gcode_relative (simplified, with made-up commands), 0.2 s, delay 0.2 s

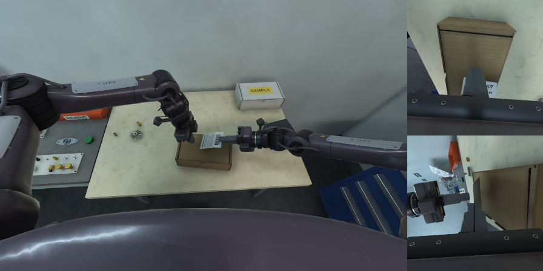R 459 -76 929, 21 91 -37, -8 -36 -93, 0. L 468 49 911, -3 -20 -98, 99 -11 0, 0. Base. Head 0 58. Camera 125 -2 1503, 53 0 -85, 0 -100 0

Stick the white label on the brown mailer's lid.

T1 G91 G1 X-0.7 Y0.8 Z-18.7 A-0.2 B0.1 C0.9 S0.0
T2 G91 G1 X-1.2 Y-12.4 Z-11.1 A0.0 B-0.4 C0.1 S0.0
